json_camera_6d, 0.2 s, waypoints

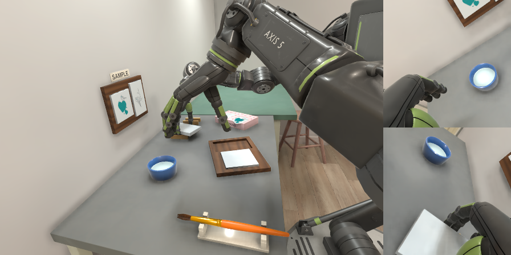R -30 -2 826, 11 92 38, -62 37 -70, 68, tips 15 6 125, 23 89 125, 6 90 126, -9 40 63, -21 39 57. L 15 0 444, 11 92 37, 98 -4 -18, 96, tips 15 12 123, 21 -106 124, 4 -106 125, -13 -107 122, -28 -104 102. Base. Camera 341, -11 -92 -38
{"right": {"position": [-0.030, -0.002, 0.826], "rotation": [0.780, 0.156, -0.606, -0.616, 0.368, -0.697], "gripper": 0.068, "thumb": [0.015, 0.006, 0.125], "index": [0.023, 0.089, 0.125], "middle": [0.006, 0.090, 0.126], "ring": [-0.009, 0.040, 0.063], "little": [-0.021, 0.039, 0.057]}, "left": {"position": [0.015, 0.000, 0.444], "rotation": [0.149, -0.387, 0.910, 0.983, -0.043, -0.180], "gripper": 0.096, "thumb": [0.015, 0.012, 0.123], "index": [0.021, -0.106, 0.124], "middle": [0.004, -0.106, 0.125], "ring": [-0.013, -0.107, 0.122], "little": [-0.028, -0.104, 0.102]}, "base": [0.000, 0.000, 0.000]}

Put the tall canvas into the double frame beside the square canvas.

{"right": {"position": [-0.013, -0.024, 0.795], "rotation": [0.828, 0.126, -0.547, -0.550, 0.373, -0.747], "gripper": 0.053, "thumb": [0.015, 0.017, 0.124], "index": [0.023, 0.080, 0.125], "middle": [0.006, 0.086, 0.125], "ring": [-0.010, 0.040, 0.059], "little": [-0.021, 0.039, 0.055]}, "left": {"position": [0.015, 0.000, 0.444], "rotation": [0.149, -0.387, 0.910, 0.983, -0.042, -0.179], "gripper": 0.096, "thumb": [0.015, 0.012, 0.123], "index": [0.021, -0.106, 0.124], "middle": [0.004, -0.106, 0.125], "ring": [-0.013, -0.107, 0.122], "little": [-0.028, -0.104, 0.102]}, "base": [0.000, 0.000, 0.000]}
